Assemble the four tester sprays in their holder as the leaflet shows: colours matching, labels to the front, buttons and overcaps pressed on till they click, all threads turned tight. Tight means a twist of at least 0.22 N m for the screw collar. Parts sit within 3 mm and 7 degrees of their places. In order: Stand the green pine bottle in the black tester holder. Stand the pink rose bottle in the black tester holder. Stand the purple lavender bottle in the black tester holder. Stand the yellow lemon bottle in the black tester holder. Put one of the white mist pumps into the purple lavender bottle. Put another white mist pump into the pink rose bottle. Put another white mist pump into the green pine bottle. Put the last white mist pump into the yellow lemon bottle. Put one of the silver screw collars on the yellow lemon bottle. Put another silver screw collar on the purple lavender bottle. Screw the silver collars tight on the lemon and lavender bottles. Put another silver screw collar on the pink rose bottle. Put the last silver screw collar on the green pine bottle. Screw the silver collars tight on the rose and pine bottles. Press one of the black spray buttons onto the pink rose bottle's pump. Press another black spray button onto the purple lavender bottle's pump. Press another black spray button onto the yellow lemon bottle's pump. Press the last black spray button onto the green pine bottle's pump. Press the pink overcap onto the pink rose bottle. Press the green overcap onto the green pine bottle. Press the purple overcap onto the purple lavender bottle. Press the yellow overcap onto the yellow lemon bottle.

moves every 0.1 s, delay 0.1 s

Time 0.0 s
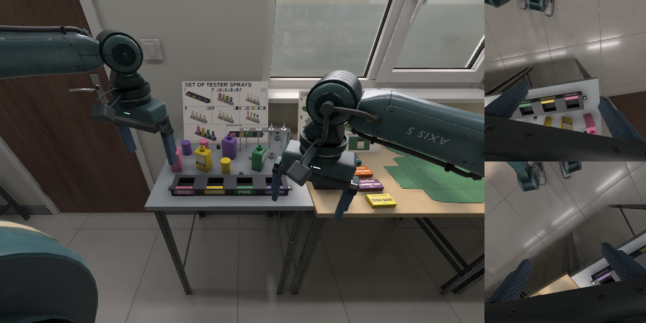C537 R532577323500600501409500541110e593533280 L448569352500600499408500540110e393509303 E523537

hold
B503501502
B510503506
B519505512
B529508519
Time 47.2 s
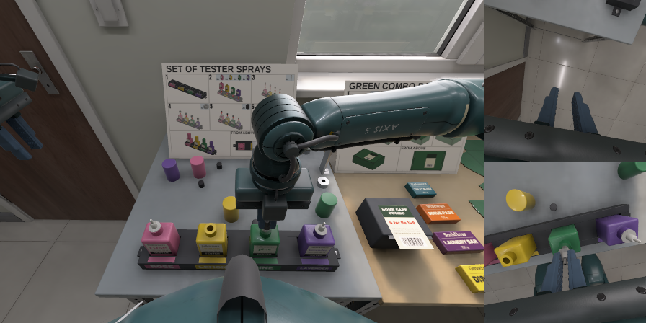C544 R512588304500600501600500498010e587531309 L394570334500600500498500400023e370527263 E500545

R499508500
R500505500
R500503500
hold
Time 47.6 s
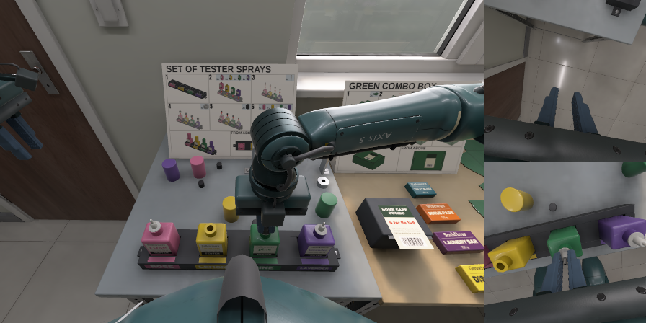C544 R512592304500600501600500498010e586531309 L394570334500600500498500400023e370526263 E500545

hold
R500500500
hold
hold
hold
R500500500500500500513
R500501500
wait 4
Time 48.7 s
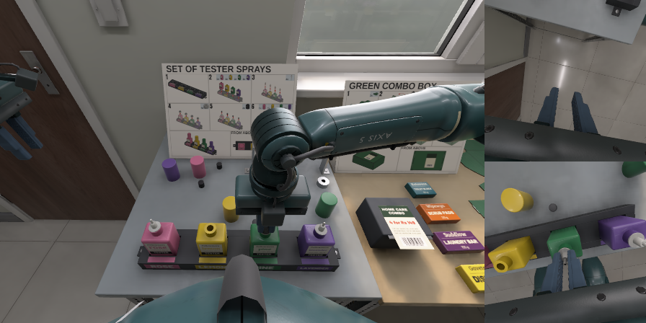C544 R512592304500600501600500498011e586531309 L394570334500600500498500400023e370526263 E500545

hold
hold
R500496500
R500487500
R501480505
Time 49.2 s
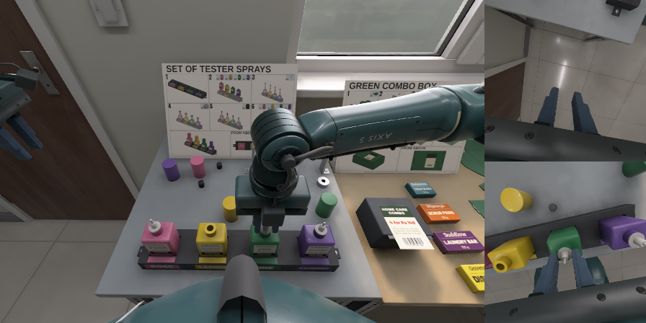C544 R512592304500600501600500498023e586531309 L394570334500600500498500400023e370526263 E500545

R504482516
R508486528
R511490539
R512493546
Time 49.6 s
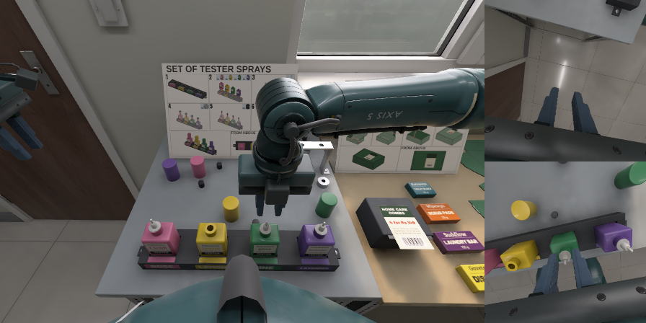C544 R513584311500600501600500498023e589528308 L394570334500600500498500400023e370526263 E500545

R513495548
R513496547500500500500
R513495548
R512495548
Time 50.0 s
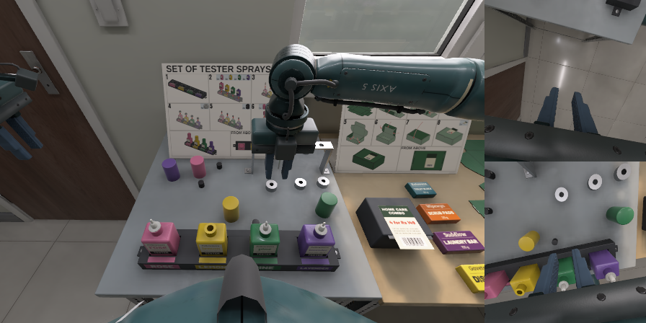C544 R519581332500600500600500498023e590528307 L394570334500600500498500400023e370526263 E500545

R513495548
R513495547
R512495548
R511497545
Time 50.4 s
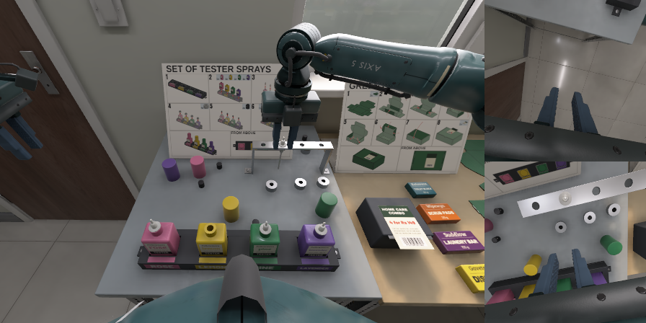C544 R526579353500600499600500498023e586528309 L394570334500600500498500400023e370526263 E500545

R509501538
R507506527
R504510515
R501511506
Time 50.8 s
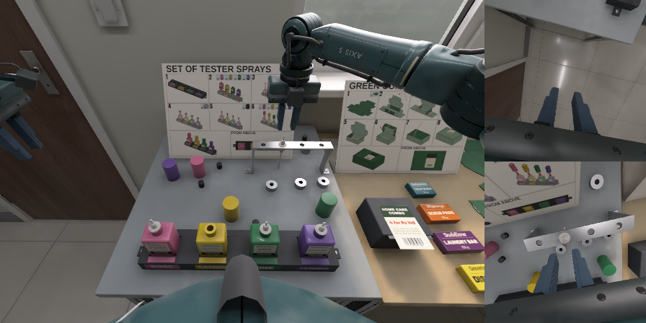C544 R530579369500600499600500498023e578529312 L394570334500600500498500400023e370526263 E500545

R500507501
R499502500
hold
hold
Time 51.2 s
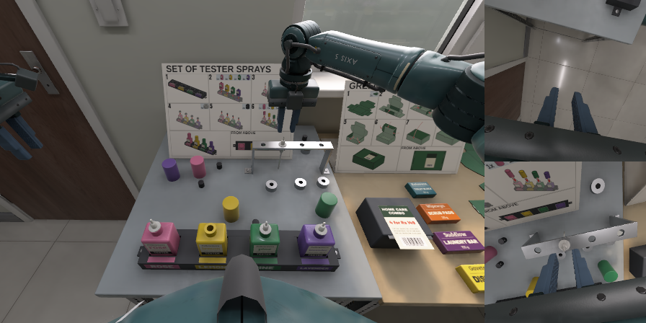C544 R530582371500600500600500498023e577530312 L394570334500600500498500400023e370526263 E500545

R499508500500500500497
R499516499
R499521499
R499520500
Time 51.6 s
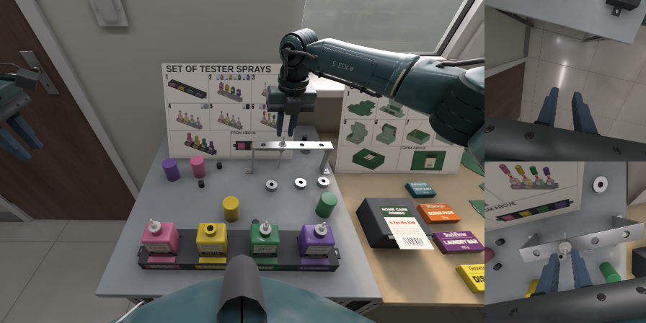C544 R530587370500600500600500498020e577532312 L394570334500600500498500400023e370526263 E500545

R500516500
R500511500
R500505500
hold
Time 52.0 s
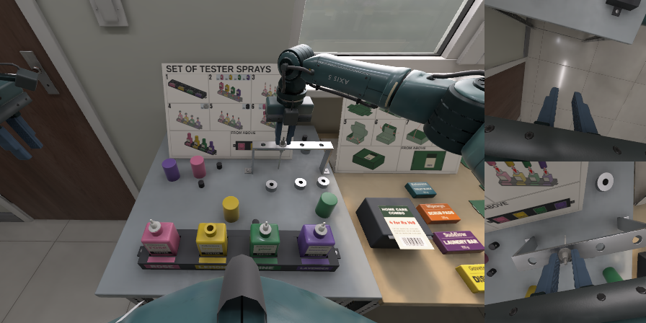C544 R530593371500600500600500498020e577536312 L394570334500600500498500400023e370526263 E500545

hold
R500500500499499500488
hold
R500500500500500500500
hold
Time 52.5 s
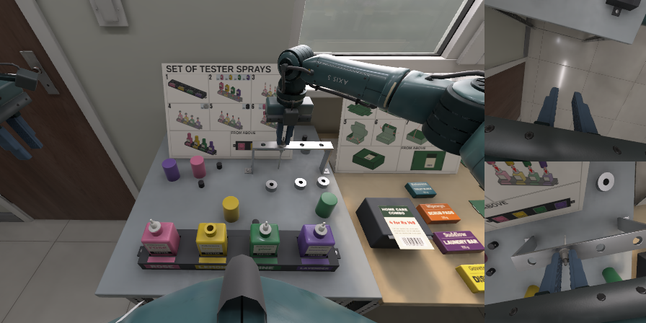C544 R530593371500600499600500499013e577536312 L394570334500600500498500400023e370526263 E500545

R500500500
R500500500500500500497
R500493500500500500497
R500481500500500500497
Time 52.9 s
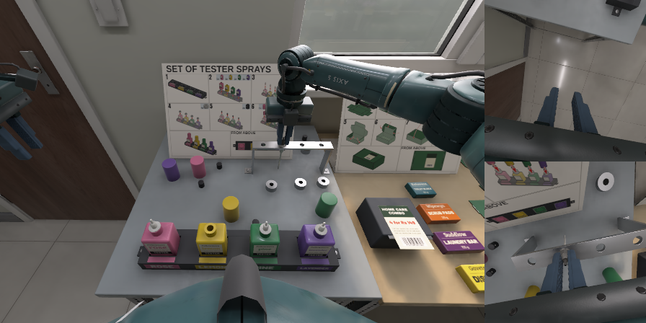C544 R530593371500600500600500498010e577536312 L394570334500600500498500400023e370526263 E500545

R500467500500500500497
R500456501500500500497
R499455501
R499458500
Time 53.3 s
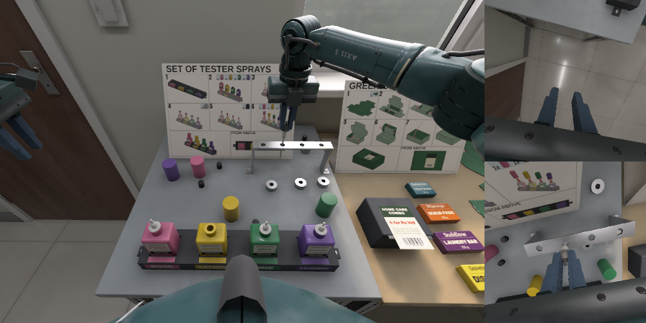C544 R530577371500600500600500499010e577529312 L394570334500600500498500400023e370526263 E500545

R498467496
R494477490
R487485481e504488497
R479491469
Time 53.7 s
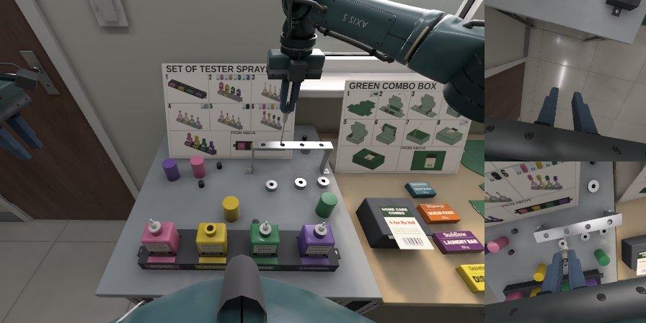C544 R528564367500600500600500499010e576522311 L394570334500600500498500400023e370526263 E500545

R474495461
R473497459
R472497458
R471498458
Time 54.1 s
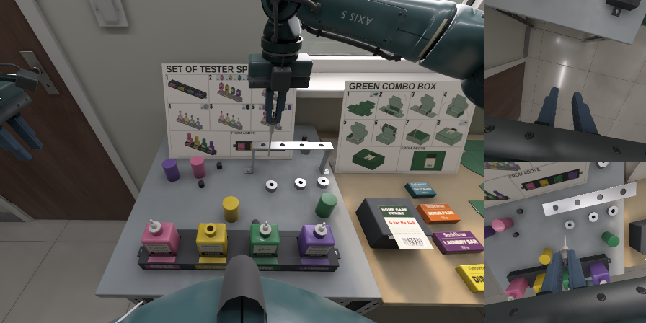C544 R516562351500600500600500499010e578519310 L394570334500600500498500400023e370526263 E500545

R471498458
R472497458
R472497458
R471498457
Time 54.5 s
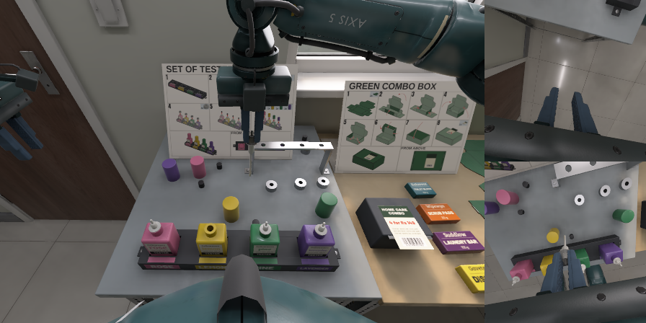C544 R503561332500600500600500498010e575517310 L394570334500600500498500400023e370526263 E500545

R471498458
R472497458
R475499461
R478502467
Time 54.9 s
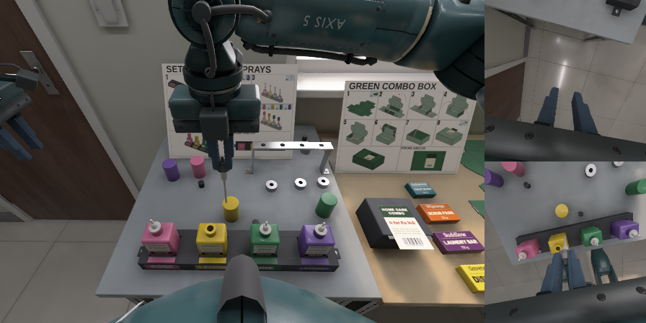C544 R491560313500600500600500499010e567514311 L394570334500600500498500400023e370526263 E500545

R484506476
R491510487
R497510495
hold
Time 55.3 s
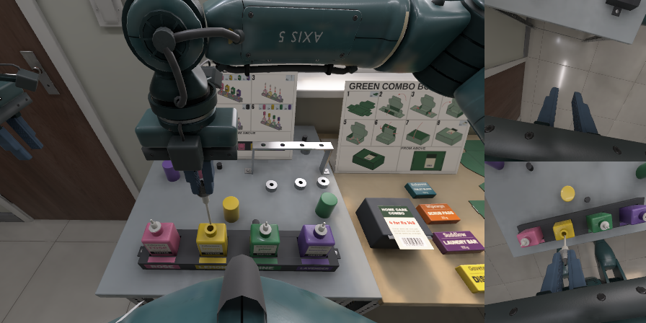C544 R485563305500600500600500498010e560513311 L394570334500600500498500400023e370526263 E500545

R500501500
hold
hold
R499506502
R498513502
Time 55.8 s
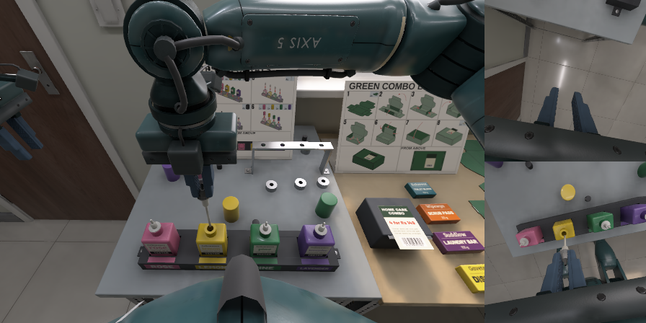C544 R485564305500600499600500499010e559514312 L394570334500600500498500400023e370526263 E500545

R498520501
R499525500
R500530500
R500532500
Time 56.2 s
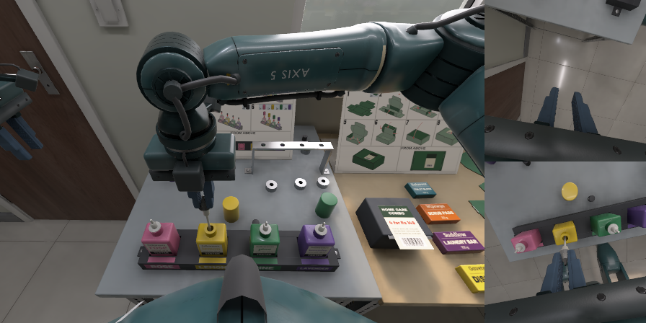C544 R484574305500600499600500499010e559518313 L394570334500600500498500400023e370526263 E500545

R500530500
R500525500
R500519500
R500515500
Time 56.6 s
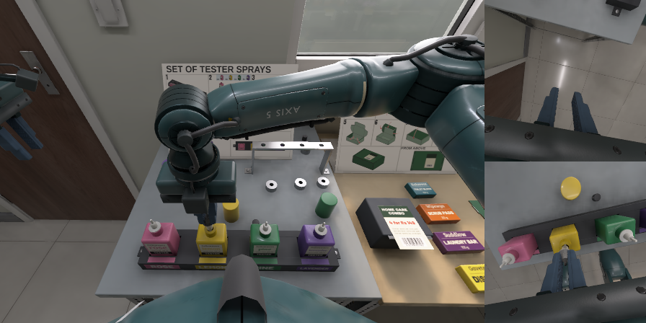C544 R484586305500600499600500498010e558525314 L394570334500600500498500400023e370526263 E500545

R500513500
R500511500
R500508500
R500505499
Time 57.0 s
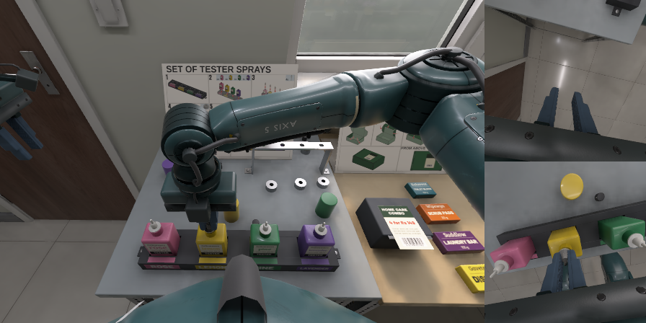C544 R484592305500600499600500498010e558528314 L394570334500600500498500400023e370526263 E500545

R500503500
R500502500
hold
hold
R500500500
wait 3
R500500500500500500539 L500500500500500500526
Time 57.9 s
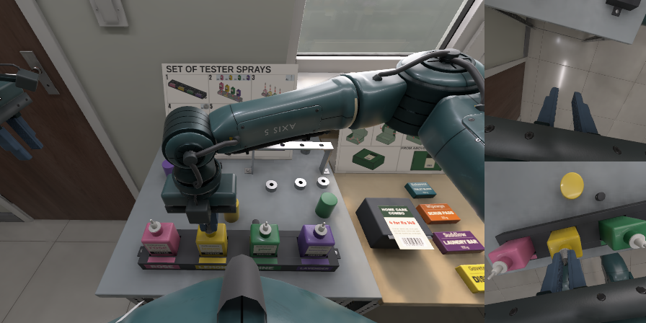C544 R484592305500600500600500498010e558529314 L394570334500600500498500400023e370526263 E500545

R500501500
hold
R500501500
hold
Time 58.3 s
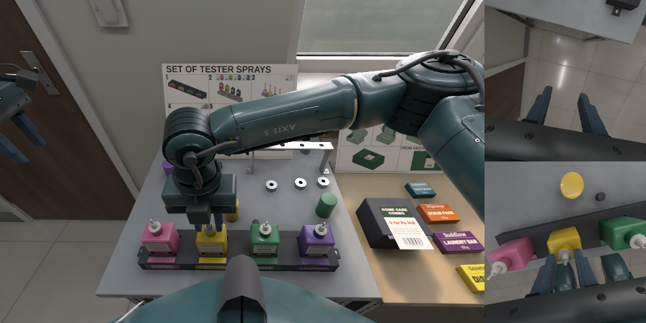C544 R484593305500600499600500498033e558529314 L394570334500600500498500400046e370526263 E500545

hold
R500495500 L505501500500502501500
R500484501 L517505502500507502500
R504476505501499500500 L530508505500513502500
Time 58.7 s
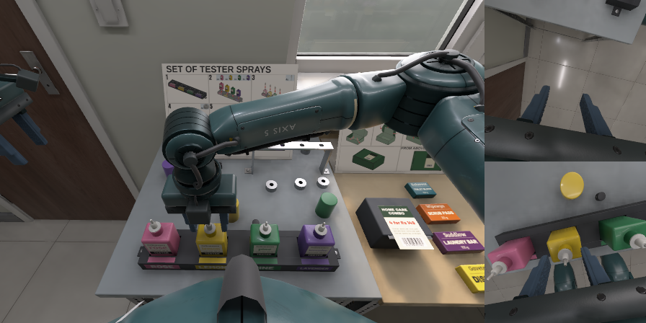C544 R484592305500600499600500498049e558528314 L394570334500600500497500400049e370526264 E500545

R512477514501498500500 L541511506500518503500
R520483524502497500500 L548512507501521504500
R526492533502497500500 L550513508502522504500
R530499538502496500500 L549513509502521503500e517491528
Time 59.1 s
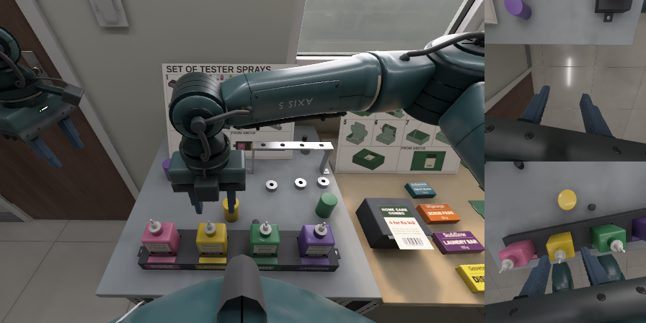C544 R489583311500600502600500501049e564524314 L411575336495600501471500404049e374525272 E500545

R532502539502496500500 L549513508501521503500e520492530
R532502540502496500500 L550512508502522503500e523495531
R532502541503496500500 L550513508503522503500
R532502539503497500500 L549513508503521503500
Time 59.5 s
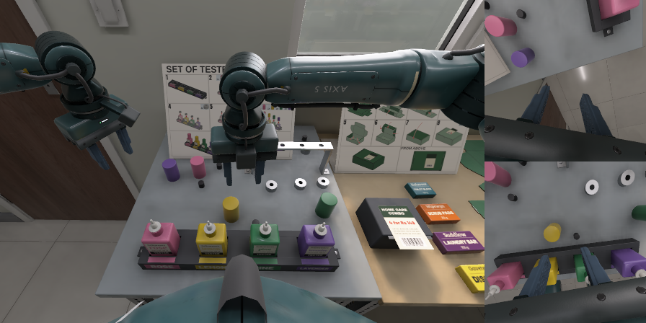C544 R503582328500600504600500507049e577525311 L434581340491599507441500419049e383522286 E500545

R532502540503497500500 L551513508503522502500
R532502540502496500500 L550512509503521502500
R531502539502496500500 L549512509503521502500
R532502540503496501500 L551513508504522502500
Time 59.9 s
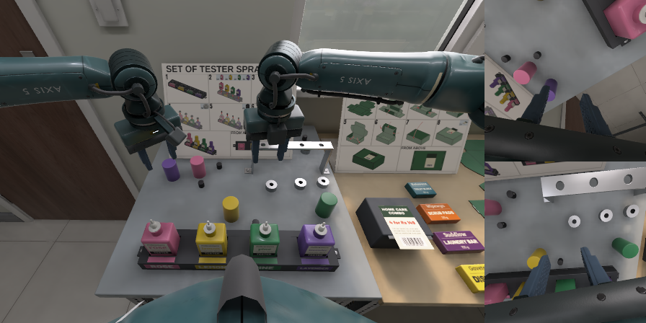C544 R517583346499600508599500513049e586527309 L456586343490598514418500442049e396522299 E500545

R532502539503496501500 L551513508504522501500e537502522
R532502540503496500500 L551513508504522501500
R531502539503497500500 L550513509504521501500
R531503539503497500500 L551513509504521500500
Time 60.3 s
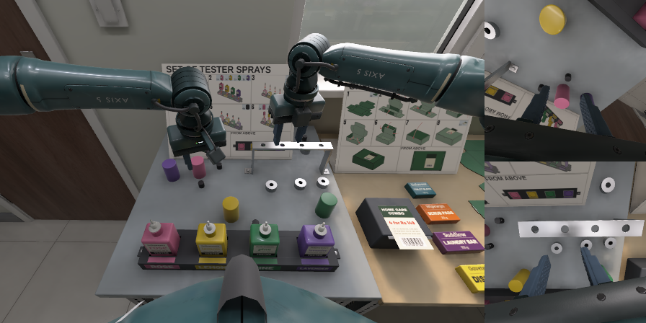C544 R530584361498599511598500518049e589529307 L476592346493597521405500469049e413524309 E500545

R531505540503496500500 L551512508504521500500
R530509539503496501500 L551512508504522500500
R528516537503496501500 L551512508505522499500
R526524534503496500500 L552513508505521498500
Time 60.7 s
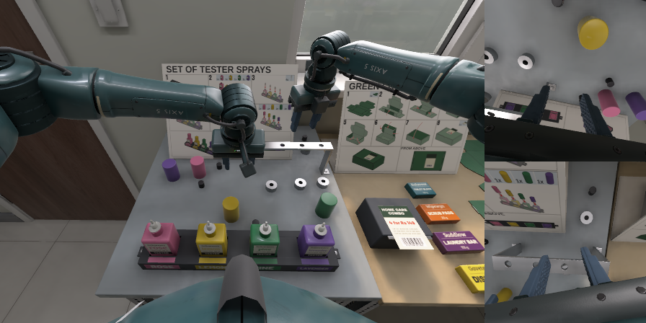C544 R546587381496599515597500524049e588532308 L502598350501596529400499506049e430528314 E500545

R521533528503496500500 L552513508504521499500
R515538520502496501500 L551513508504522499500
R509539513502497501500 L551513507504522498500
R503534507503498500500 L548513507504520497500
